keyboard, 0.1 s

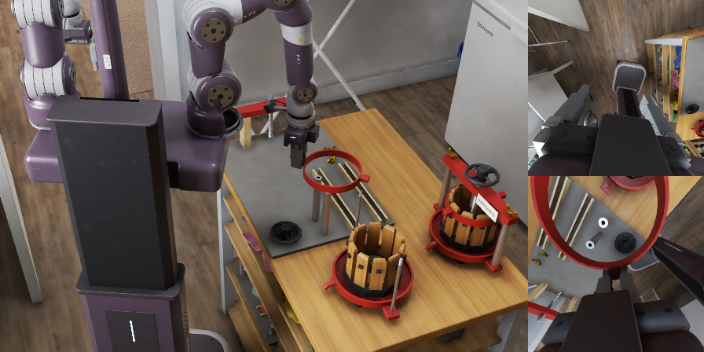R 95 1152 1442, 0 100 1, -38 1 -92, 18. L -497 1023 1693, 0 100 0, 100 0 -8, 94. Base. Camera 1408, 0 64 77, 100 -1 0

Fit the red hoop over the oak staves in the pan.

R> d8 r1 s19 q4 x18
